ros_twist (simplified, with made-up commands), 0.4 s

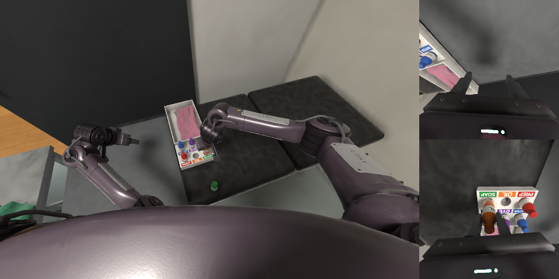R 481 20 131, 24 11 -97, -42 91 0, 31. L 482 390 173, 42 -4 -91, 9 100 0, 78. Base. Camera 124 2 779, 52 1 -85, 1 -100 0

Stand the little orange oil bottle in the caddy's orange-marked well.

right_twist: {linear: {x: -0.016, y: 0.119, z: -0.031}, angular: {x: 0.01, y: 0.01, z: 0.16}}
right_gripper: {position: 0.028}
left_twist: {linear: {x: 0.000, y: 0.001, z: 0.000}, angular: {x: 0.00, y: 0.00, z: 0.00}}
left_gripper: {position: 0.078}
cmd_vel: {linear: {x: 0.000, y: 0.000}, angular: {z: 0.000}}
